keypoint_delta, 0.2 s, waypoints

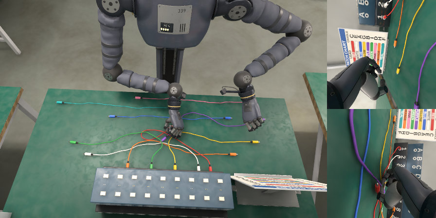R 41 955 387, -53 72 -45, 68 4 -74, 0, tips 16 36 106, 19 58 107, 6 44 75, -10 40 66, -21 39 60. L 433 852 398, 66 72 -21, 30 0 95, 9, tips 18 -30 106, 17 -65 108, 7 -43 74, -10 -41 66, -21 -39 60. Base. Camera 1760, 2 87 49, 100 -2 0

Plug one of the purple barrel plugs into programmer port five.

R500500500497500503503500496t501500500i499501501m500500500r500500499l500501500 L500500500t501500500i500501500m500500500l500500500 B500500500
